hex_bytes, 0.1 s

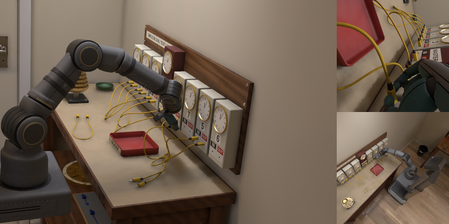R 85 656 1712, 43 88 18, -39 0 92, 2, tips 15 30 90, 15 50 91, 5 39 52. Base. Camera 760, 3 33 94, 100 -9 0

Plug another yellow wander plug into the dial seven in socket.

7D77FC809800800800FFF800800800800800800800800800800800800
